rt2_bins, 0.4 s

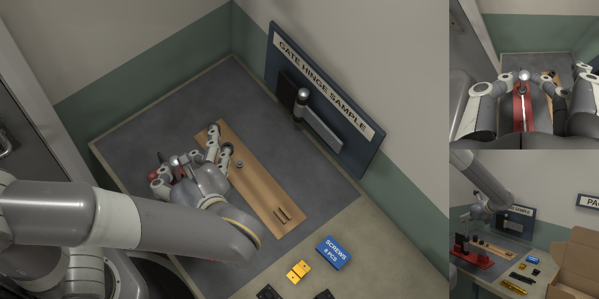R 350 61 220, 12 83 -55, 99 -13 1, 19, tips 0 -22 176, 30 100 175, 0 20 178, -30 108 171. Camera 157 -364 1227, 26 35 -90, 79 -61 -1

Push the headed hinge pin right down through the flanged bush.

0 127 128 112 128 128 128 248 128 128 128 128 128 128 128 128 128 128 128 128
